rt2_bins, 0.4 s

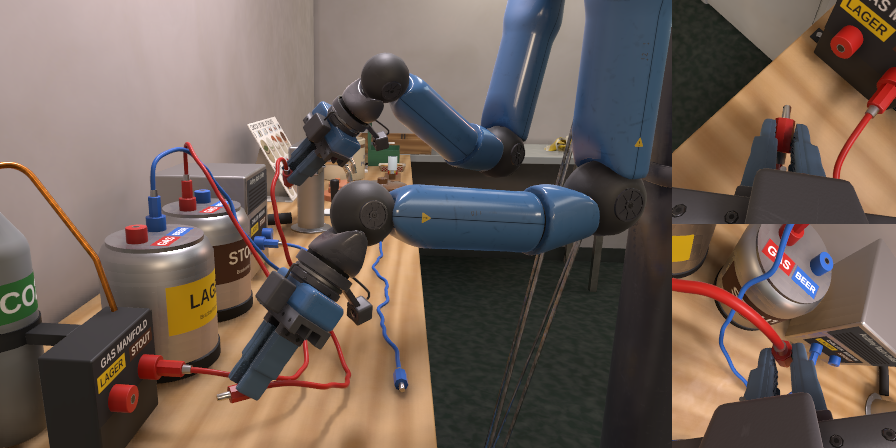R 511 4 256, 68 -19 -70, 46 -64 62, 16. L 489 410 92, 53 36 -77, 56 -83 0, 17. Base. Camera 331 954 410, 11 -96 -25, -99 -11 0

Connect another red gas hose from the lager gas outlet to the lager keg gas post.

0 160 205 146 204 121 113 254 147 140 135 128 127 73 255 128 128 128
